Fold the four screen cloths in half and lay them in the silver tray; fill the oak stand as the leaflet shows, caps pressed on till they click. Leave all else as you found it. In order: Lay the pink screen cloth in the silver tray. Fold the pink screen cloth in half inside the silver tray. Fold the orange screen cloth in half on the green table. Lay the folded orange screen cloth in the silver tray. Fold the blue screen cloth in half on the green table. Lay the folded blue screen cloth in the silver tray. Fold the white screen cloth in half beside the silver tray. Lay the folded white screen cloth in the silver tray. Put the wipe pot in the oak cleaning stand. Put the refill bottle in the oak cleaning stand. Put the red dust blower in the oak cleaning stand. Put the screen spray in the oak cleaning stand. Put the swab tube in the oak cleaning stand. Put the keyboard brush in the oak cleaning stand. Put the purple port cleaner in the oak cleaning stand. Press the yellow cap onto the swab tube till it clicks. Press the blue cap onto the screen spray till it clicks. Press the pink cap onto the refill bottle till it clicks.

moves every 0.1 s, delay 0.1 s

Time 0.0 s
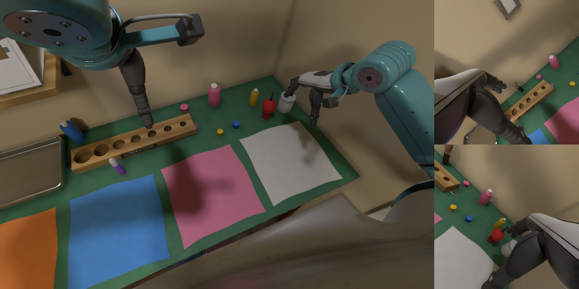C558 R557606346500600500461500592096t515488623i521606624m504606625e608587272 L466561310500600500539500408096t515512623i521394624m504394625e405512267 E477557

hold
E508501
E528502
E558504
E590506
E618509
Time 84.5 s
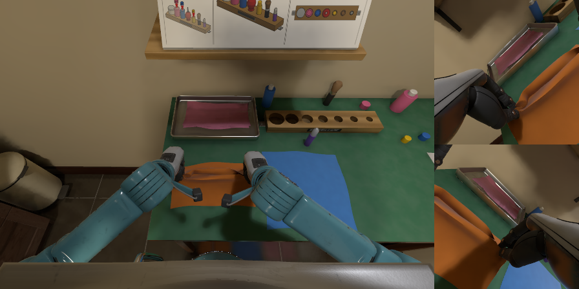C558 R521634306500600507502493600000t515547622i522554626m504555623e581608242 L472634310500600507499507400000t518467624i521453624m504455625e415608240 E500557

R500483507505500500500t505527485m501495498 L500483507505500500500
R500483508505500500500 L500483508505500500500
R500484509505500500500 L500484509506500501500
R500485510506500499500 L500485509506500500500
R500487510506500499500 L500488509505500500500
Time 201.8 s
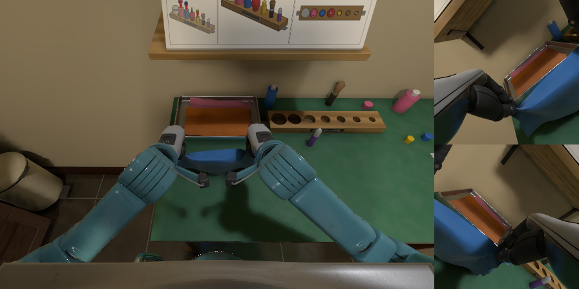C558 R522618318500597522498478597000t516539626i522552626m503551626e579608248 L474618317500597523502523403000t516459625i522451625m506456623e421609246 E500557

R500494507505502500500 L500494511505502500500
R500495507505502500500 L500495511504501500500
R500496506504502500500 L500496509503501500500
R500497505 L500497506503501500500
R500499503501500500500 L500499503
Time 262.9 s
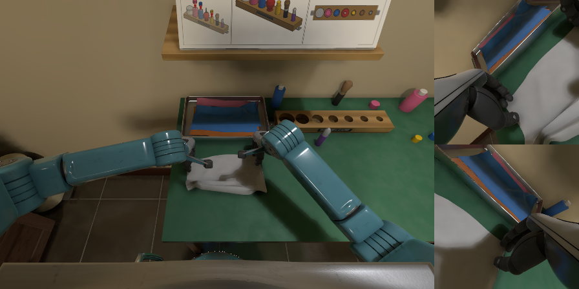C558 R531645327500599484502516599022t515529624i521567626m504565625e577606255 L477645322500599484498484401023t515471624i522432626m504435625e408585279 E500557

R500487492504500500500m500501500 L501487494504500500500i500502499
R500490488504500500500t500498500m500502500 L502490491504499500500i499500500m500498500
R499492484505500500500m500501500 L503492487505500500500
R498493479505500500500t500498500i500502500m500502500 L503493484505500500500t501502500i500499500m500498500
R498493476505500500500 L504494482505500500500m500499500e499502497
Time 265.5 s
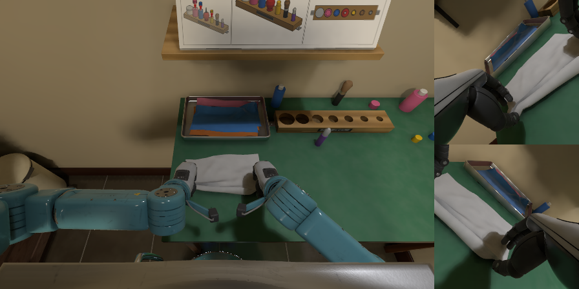C558 R529642302500600504502496600034t514523624i521571625m504572625e585608230 L480642303500600509498509400025t515472624i521433625m504432625e406592270 E500557

R500508500 L500507501
R500506500 L500506500
hold
L500501500
hold
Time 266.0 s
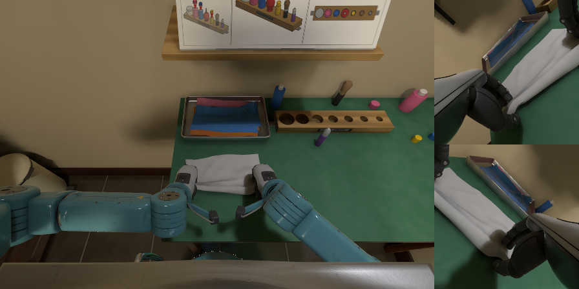C558 R529646302500600504502496600034t514523624i521571625m504572625e585608229 L480646302500600509498509400028t515475624i521432625m504432625e406593270 E500557

Rt501505500i500496500m500495500 Lt500494500i500504500m500505500
hold
Rt500505500i500496500m500495500 Lt500495500i500504500m500505500
Rt500504500i500496500m500495500 Lt500496500i500504500m500505500
Rt500503500i500496500m500495500 Lt500496500i500504500m500505500
Rt500503500i500495500m500495500 Lt500496500i500504500m500505500
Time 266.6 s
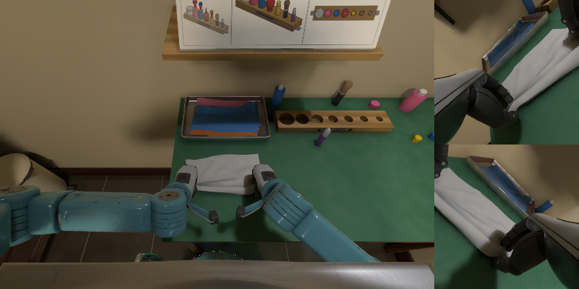C558 R529646302500600504502496600023t515528624i521566625m504565625e585608229 L480646303500600509498509400016t515469624i521437625m504438625e406593270 E500557

Rt500503500i500495500m500495500 Lt500495500i500504500m500505500
Rt500504500i500495500m500495500 Lt500495500i500504500m500505500
Rt500504500i500495500m500494500 Lt500495500i500504500m500506500
Rt500504500i500495500m500494500 Lt500495500i500504500m500506500
Rt500504500i500495500m500494500 Lt500495500i500505500m500506500
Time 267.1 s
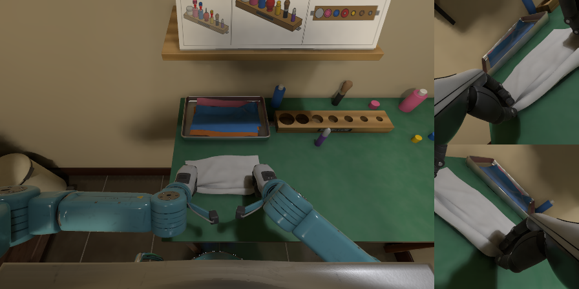C558 R529646302500600504502496600010t515533624i521558625m504557626e585608229 L480646303500600509498509400002t516462625i521443625m504446626e406593270 E500557

Rt500504500i500495500m500494500 Lt500494500i500505500m500506500
Rt500504500i500494500m500494500 Lt500493499i500506499m500505499
Rt500504500i500494499m500495499 Lt500497499i500507499
Rt500506500i500493498 Lt500495498i500504499
Rt500503499i500497499 Lt501481493i499511496m501508496
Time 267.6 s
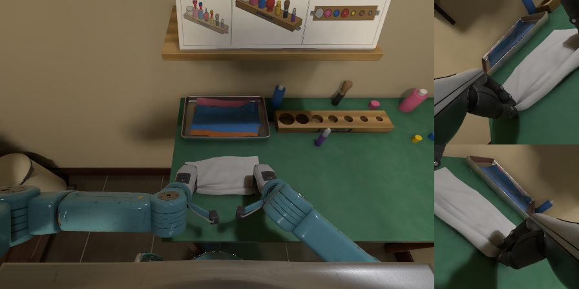C558 R529646302500600504502496600000t515536625i521552626m504549626e585608229 L480646303500600509498509400000t516461626i521447626m504450627e406593270 E500557

Rt501517494i499488496m501493497 Lt503467486i498519491m501512493
Rt503530487i498480491m501489494 Lt504459479i497525487m502514491
Rt505539480i497474486m502486492
hold
hold
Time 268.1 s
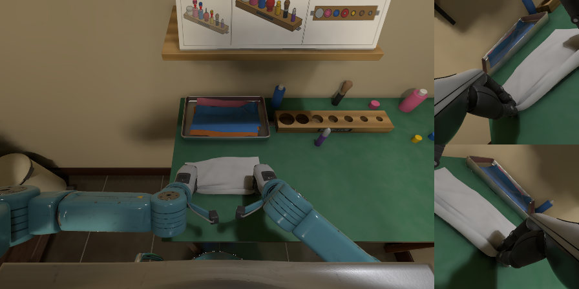C558 R529646302500600504502496600000t515537625i521550626m505548626e585608229 L480646303500600509498509400000t516459625i521447626m504458623e406593270 E500557

Lm501507496
hold
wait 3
R500496501 L500497501
R500492503501500500500 L500493502501500500500
R500488504 L500488504
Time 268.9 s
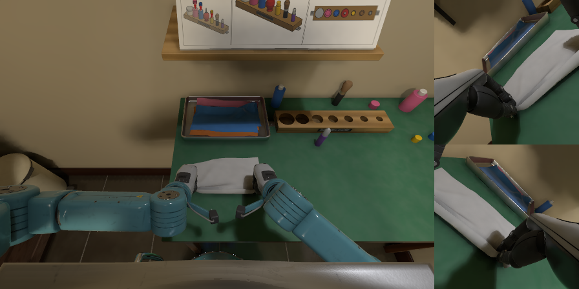C558 R529645303500600504502496600000t514538625i521549625m503547626e584608230 L480645303500600509498509400000t516458625i522446626m505458623e406593270 E500557

R500485505502500500500 L501485506501500500500i497526486
R500483505e501500508 L501483506501500500500
R500482506502500500500 L501483506501500500500
R500483506502500500500 L500483507502500500500
R500484506502500500500i497476487 L500483507e500493508
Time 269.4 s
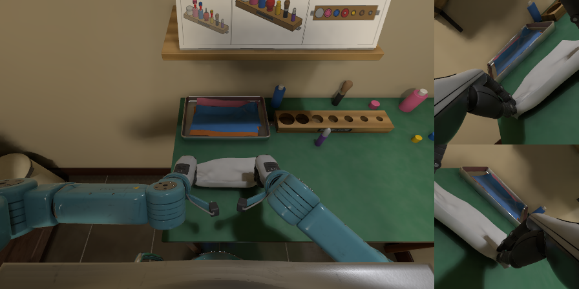C558 R529636306500600507502493600000t514538625i521549625m503547626e584608233 L480637306500599511498511401000t516457625i522446627m505459623e406591272 E500557

R500484506502500500500 L500484507502500500500e500493509
R500484507503500500500 L501484508502500500500
R500484508503500500500 L501484508503500500500
R501483509504500500500 L501483509503500500500
R501484509504500499500 L501484509503500500500
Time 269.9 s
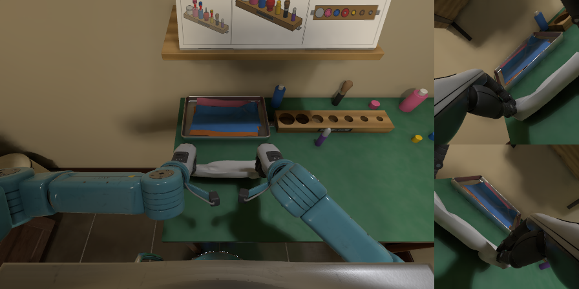C558 R529628309500599512502488599000t514538625i521548625m503547626e583608237 L480628310500599515498515401000t516457625i522446627m505459623e406588276 E500557

R501484509504501499500 L501484510504500500500
R500485510504501500500 L500485511504500500500
R500486510504500500500 L500486510504500500500
R500488510504500500500 L501489510503500500500
R500490510504500500500 L501490510503500500500e501493506
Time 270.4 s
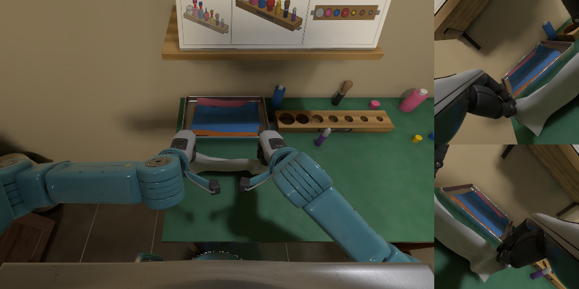C558 R529620315501598519502481598000t514538625i521548625m503547626e582608241 L481620316500598522498522402000t516457625i522446627m505459623e407585279 E500557

R501492511505500500500 L500491511504500500500e500493506
R501493511505500500500 L500493512504500500500
R501494511505500500500 L501494512504500500500
R500494512505500500500 L501494512504500500500
R501496510504500500500 L501496509503500500500
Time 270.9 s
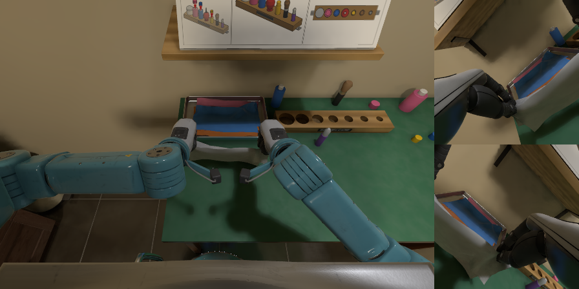C558 R529616321501596528502472596000t514538625i521548625m503547626e582608244 L481615322500596528498528404000t516457625i522446627m505459623e407583281 E500557

R501497507503500500500 L500497507502500500500
Re503498503
hold
hold
hold
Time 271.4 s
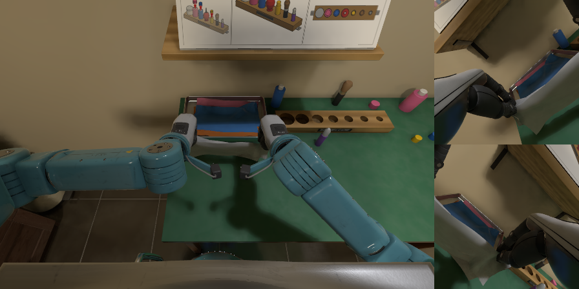C558 R530614324501595531502469595000t514538625i521548625m503547626e582607246 L481614325500595531498531405000t516457625i522446627m505459623e407582282 E500557

hold
hold
hold
hold
hold
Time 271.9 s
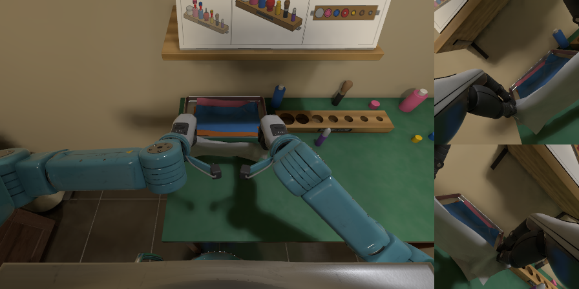C558 R530614324501595531502469595000t514538625i521548625m503547626e583607246 L481614324500595531498531405000t516457625i522446627m505459623e407582282 E500557

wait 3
R500503504 L500504504
R500506508 L500508508501500500500
R500508512 L501511511
R500510514501500500500 L500512512
R500511516 L500514514501500500500
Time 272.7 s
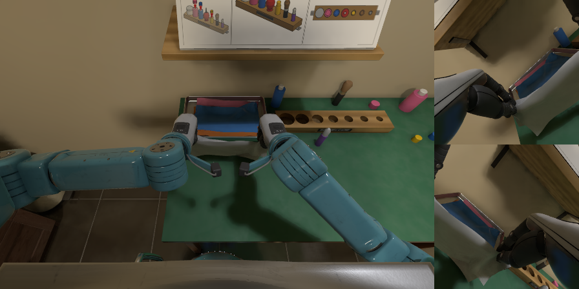C558 R530617327501595531502469595000t514538625i521548625m503547626e582607247 L482617327500595531498531405000t516457625i522446627m505459623e408583282 E500557

R500512517 L500514516
R500510518501500501500 L501513517e502498503
R500509518 L501511517
R501508519 L500509517
R501507519 L500508518
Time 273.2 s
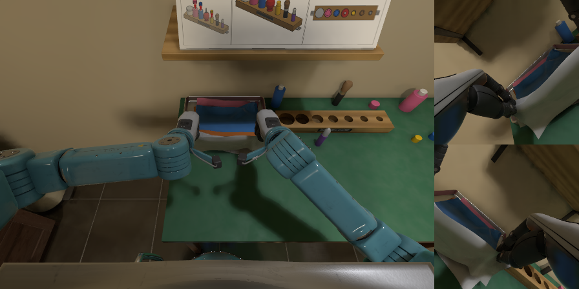C558 R530622336500595532502468595000t514538625i521548625m503547626e581607250 L482624336500595532498532405000t516457625i522446627m505459623e409583282 E500557

R500505521 L500507520
R500505522 L500506522
R500504522499500500500 L500505522
R501504522e497494517 L500505521499500499500e506495507
R501503521 L500504520e506494508
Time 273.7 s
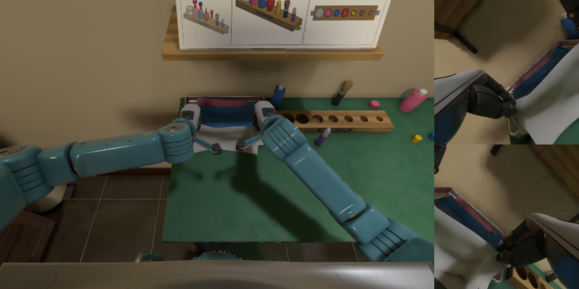C558 R530626347500595532502468595000t514538625i521548625m503547626e578605256 L482628347500595532498532405000t516457625i522446627m505459623e412582284 E500557

R501502521500500500500 L501503520
R500501520499500500500 L501502519499500500500
R500499520499500500500 L500501519
R500499521499500500500 L500501519499500500500
R500500521498500500500 L500501519498500500500
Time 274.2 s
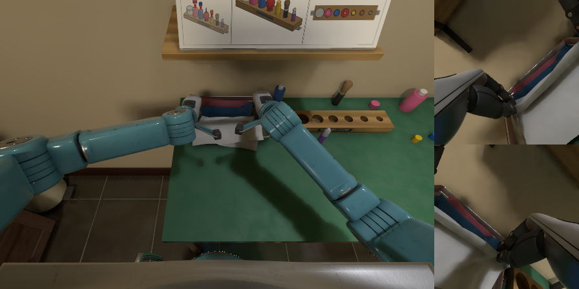C558 R530626358501595530502470595000t514538625i521548625m503547626e576602265 L482630357501595530498530405000t516457625i522446627m505459623e416580288 E500557

R500499521 L500500518
R501499519499500500500 L500500517499500500500
R500499517499500500500 L500500515499500500500
R500499514498500500500 L500500513498500500500
R501500511 L500500510
